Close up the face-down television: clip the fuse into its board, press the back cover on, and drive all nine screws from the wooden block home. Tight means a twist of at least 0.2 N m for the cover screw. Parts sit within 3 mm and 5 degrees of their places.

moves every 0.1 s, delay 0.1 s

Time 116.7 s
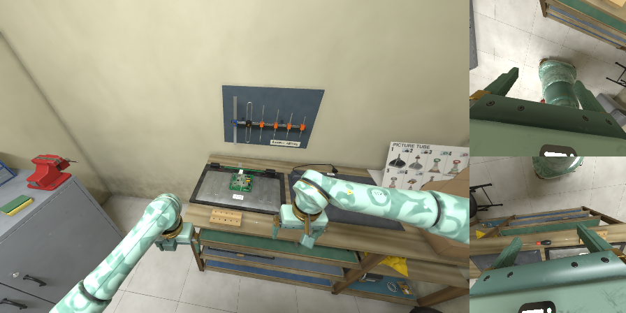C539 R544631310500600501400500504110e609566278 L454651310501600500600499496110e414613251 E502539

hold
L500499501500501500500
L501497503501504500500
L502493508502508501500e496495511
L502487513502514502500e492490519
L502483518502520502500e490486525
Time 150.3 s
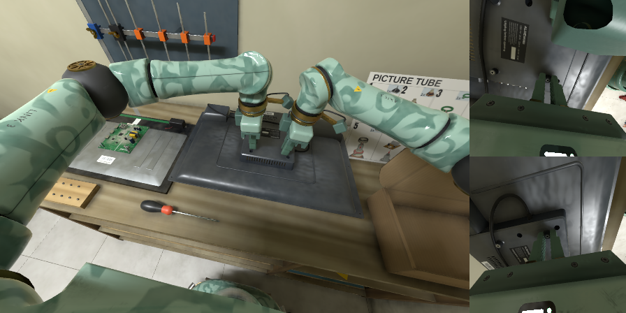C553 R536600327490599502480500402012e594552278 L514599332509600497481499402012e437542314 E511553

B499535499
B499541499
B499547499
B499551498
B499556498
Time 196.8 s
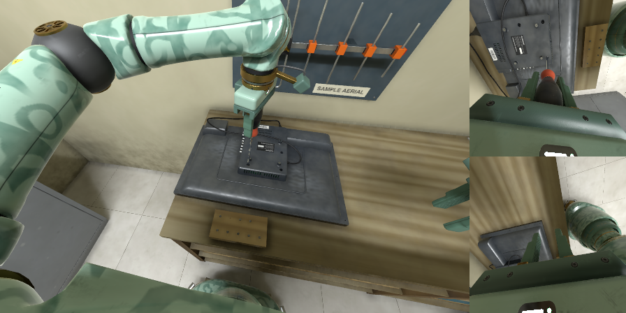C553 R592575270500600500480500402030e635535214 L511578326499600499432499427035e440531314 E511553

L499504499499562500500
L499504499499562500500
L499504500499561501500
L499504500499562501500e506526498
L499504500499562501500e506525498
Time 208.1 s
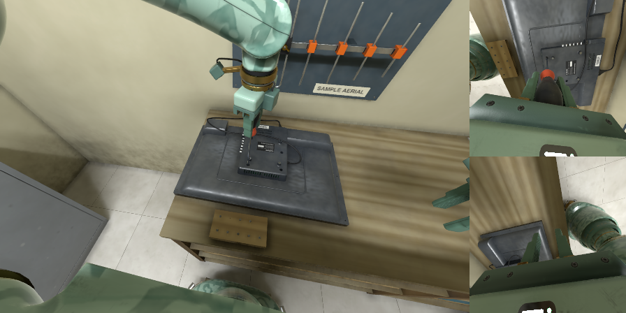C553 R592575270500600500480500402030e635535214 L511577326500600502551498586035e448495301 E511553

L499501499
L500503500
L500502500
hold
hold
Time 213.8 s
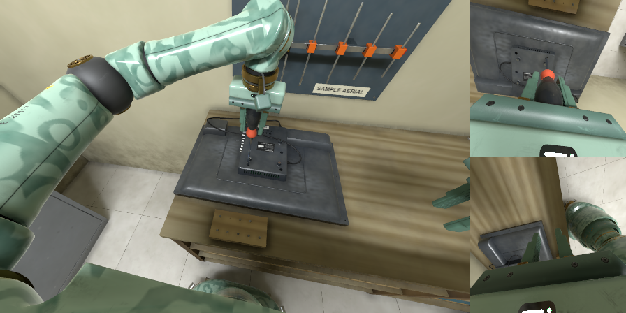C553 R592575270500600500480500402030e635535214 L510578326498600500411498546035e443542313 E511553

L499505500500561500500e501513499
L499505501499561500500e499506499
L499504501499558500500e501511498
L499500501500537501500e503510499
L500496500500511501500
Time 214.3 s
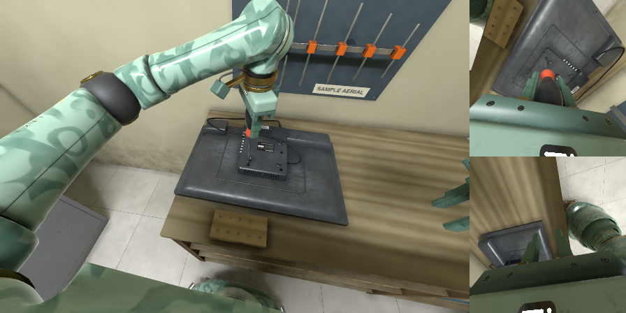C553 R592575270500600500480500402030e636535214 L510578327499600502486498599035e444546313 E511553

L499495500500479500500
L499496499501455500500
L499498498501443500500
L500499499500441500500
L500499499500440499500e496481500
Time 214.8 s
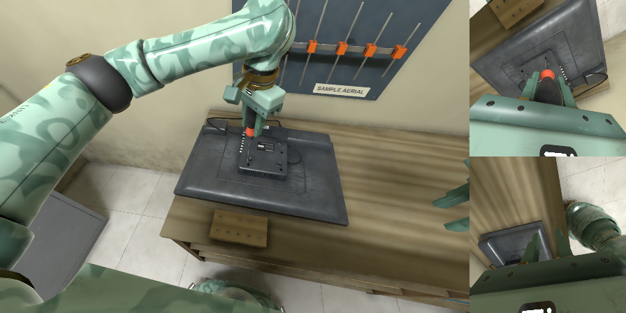C553 R592575270500600500480500402030e635535214 L510577326497600501423497564035e442536314 E511553

L500499499500440499500
L500499499500440500500
L500499499500440500500
L500499499500441500500
L500499499500441500500
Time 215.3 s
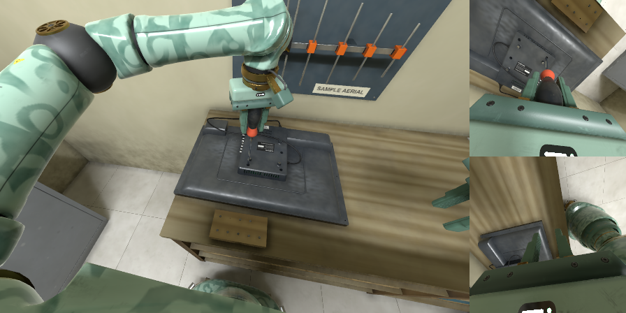C553 R592575270500600500480500402030e635535214 L510577326499600498408498461035e440526313 E511553

L500499499500441500500
L500499499500440500500
L500499499500440500500
L500498500500441500500
L501499500500440500500
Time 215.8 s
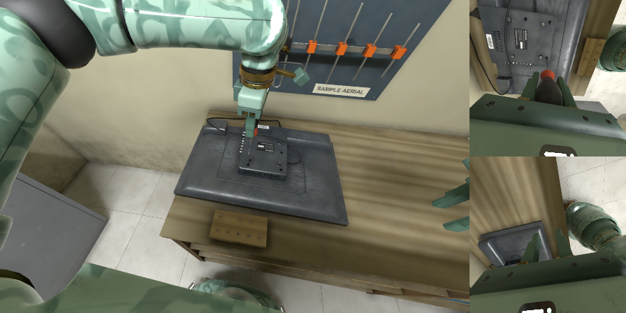C553 R592575270500600500480500402030e636535214 L511577326501600498491498400035e440516311 E511553

L500499500500440500500
L500499499500440500500
L500498499500441500500
L500499500500440500500
L500499500500441500500
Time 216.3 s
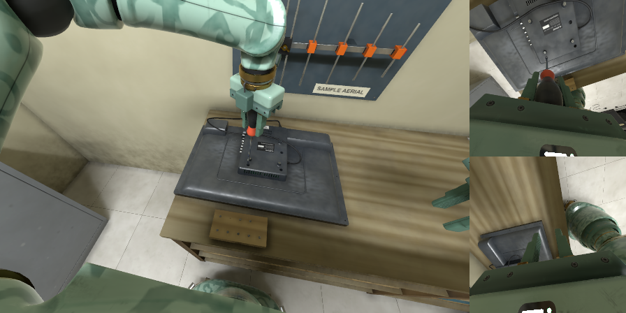C553 R592575270500600500480500402030e636535214 L511577326502600500584498445035e442505307 E511553

L500499500500440500500e507482491
L499499499501440500500e504490495
L499499500501441500500e501495497
L499499500500440499500e502498499
L500499500500440499500
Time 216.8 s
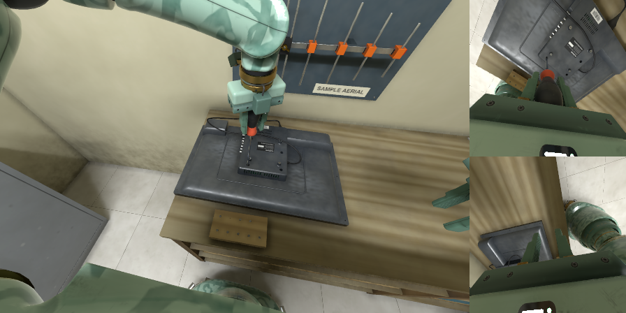C553 R592575270500600500480500402030e636535214 L511577326501600502588498548035e444499304 E511553

L500499499500444500500
L500500499500464500500
L499501499500487500500
L499502500
L499502500
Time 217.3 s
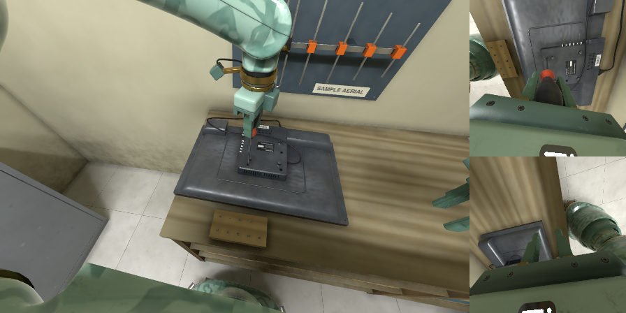C553 R592575270500600500480500402030e636535214 L511578326500600502551498586035e448495302 E511553

hold
hold
L500501500500500500500
hold
hold
L500499499
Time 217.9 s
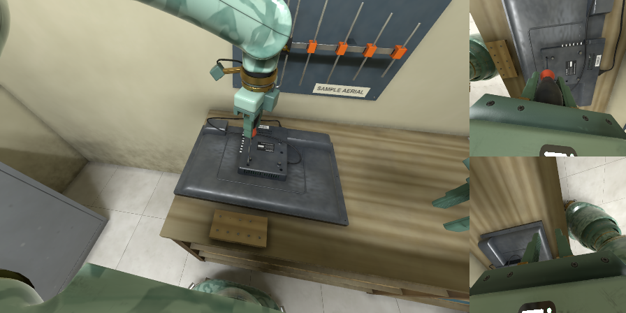C553 R592575270500600500480500402030e636535214 L511578326500600502551498586035e448496302 E511553

L500497499
L499497500
L498499500
L499501500
L500503499
hold
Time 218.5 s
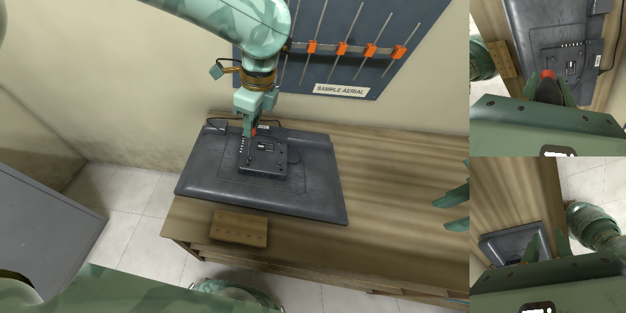C553 R592575270500600500480500402030e636535214 L510578326500600502551498586035e447496302 E511553

hold
hold
L500502500
L500504500500503500500
L500504500500523500500
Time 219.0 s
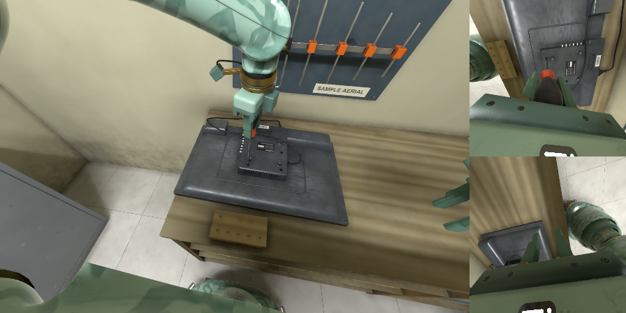C553 R592575270500600500480500402030e636535214 L511578326500600503551498586035e448496302 E511553

L500504500500544500500
L500504500500555500500
L500504500500558500500
L500504500500558500500
L500504500500559500500
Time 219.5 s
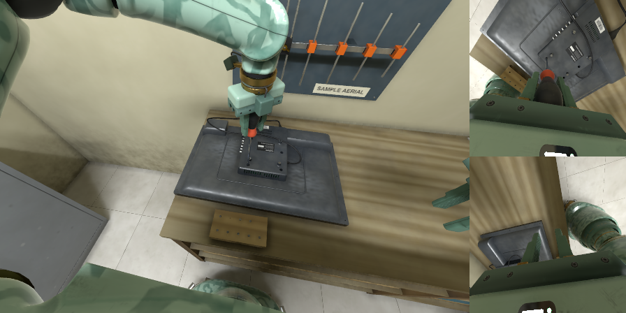C553 R592575270500600500480500402030e636535214 L511578326501600503598498522035e442506308 E511553

L500504500499558500500
L500504499499558500500
L500504499500559500500
L499504499500558499500
L499504500499559499500
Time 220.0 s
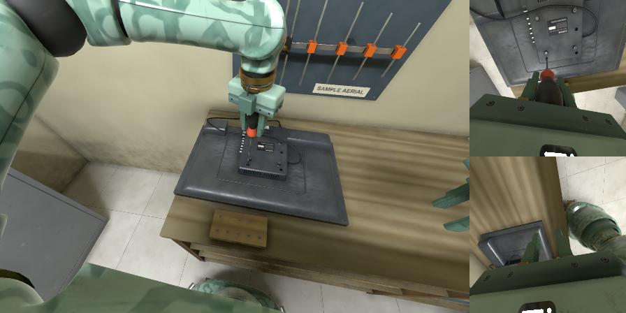C553 R592575270500600500480500402030e636535214 L511578326502600501569499428035e439517312 E511553

L499504500499558500500
L500504499499558500500
L499504499500559500500
L499504499499559500500
L499504499499558500500
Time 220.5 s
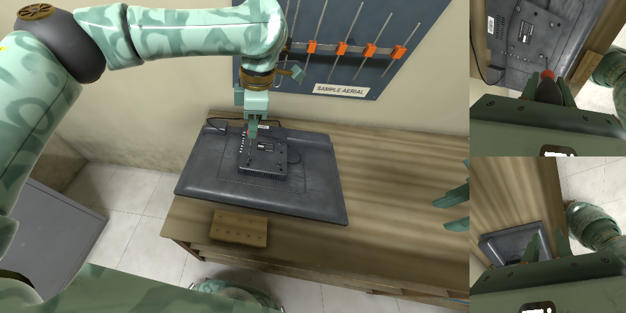C553 R592575270500600500480500402030e636535214 L511578326501600498473499404035e439527313 E511553

L500505499499558500500
L499505499499558500500
L499505499499559500500
L499506500499559500500
L499506500499558500500
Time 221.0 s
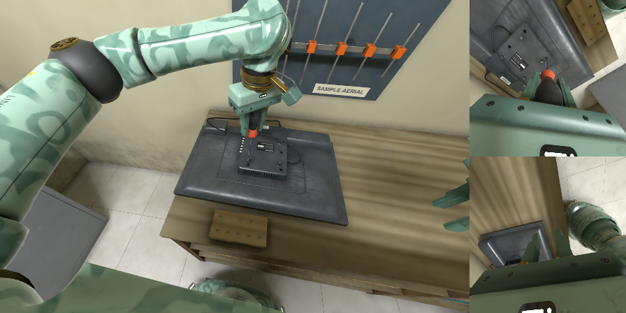C553 R592575270500600500480500402030e636535214 L511578326499600498404498473035e441536314 E511553

L499507500499559500500
L499507500500559500500
L499507500500559500500
L499507500500559501500e502515498
L499507501500556501500e501512499
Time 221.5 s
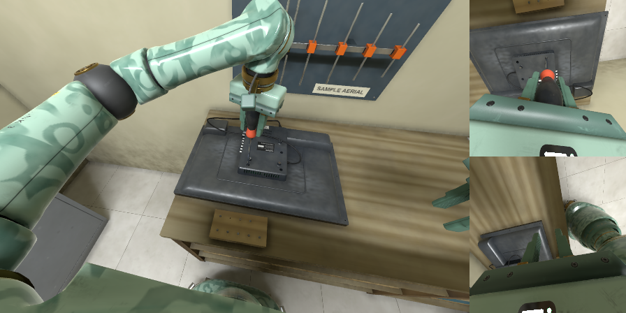C553 R592575270500600500480500402030e636535214 L510578327498600501426498568035e443544313 E511553

L499507501500537501500e501510499
hold
L499507500500505501500
hold
L499503500
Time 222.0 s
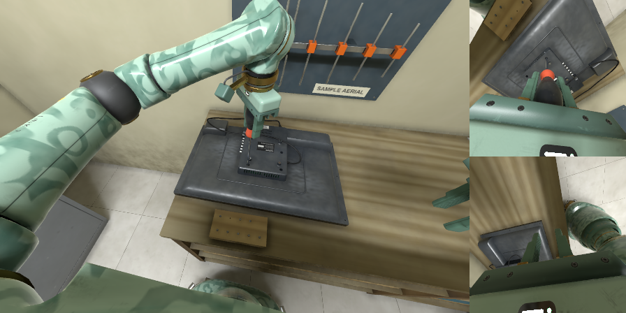C553 R592575270500600500480500402030e636535214 L510578327498600502460498591035e443545313 E511553

L499484500e498479502
L497463497500498500500e495459502
L491459485500479500500
L485472471500458500500
L480486464500447500500
